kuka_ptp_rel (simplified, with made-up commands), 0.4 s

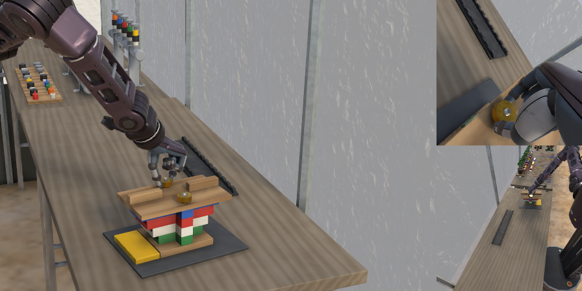R joints 12 115 -61 118 -31 1 124, 318 -425 124, 0 0 -100, 98 19 0, 12, tips 10 22 104, 14 56 105, 6 37 53, -9 36 47, -18 35 43. Torso joints 708. Base. Camera -357 -1494 676, 57 75 -35, 80 -60 2

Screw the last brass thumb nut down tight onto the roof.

PTP_REL {A1 -6.22, A2 1.70, A3 3.48, A4 1.76, A5 3.91, A6 -5.57, A7 2.27}
GRIP(0.0)
SET_thumb({thumb_x 1.3, thumb_y 1.0, thumb_z -0.9})
